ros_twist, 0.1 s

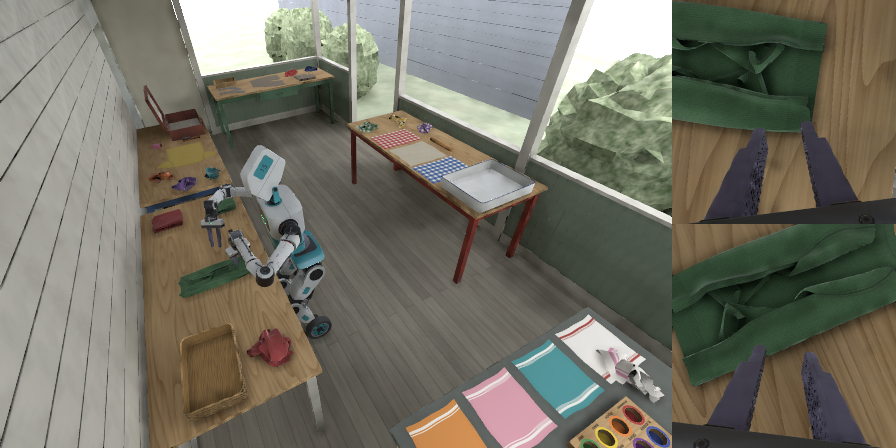R 454 -114 149, 17 32 -93, 86 -51 -1, 37. L 353 86 140, 7 -31 -95, -96 -29 2, 34. Base. Camera 387 1572 1506, -32 -70 -64, -89 45 -5

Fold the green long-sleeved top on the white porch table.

right_twist: {linear: {x: -0.029, y: 0.000, z: -0.011}, angular: {x: 0.09, y: 0.26, z: -0.61}}
right_gripper: {position: 0.037}
left_twist: {linear: {x: -0.008, y: -0.004, z: -0.011}, angular: {x: -0.04, y: -0.02, z: -0.13}}
left_gripper: {position: 0.034}
cmd_vel: {linear: {x: 0.000, y: 0.000}, angular: {z: 0.00}}
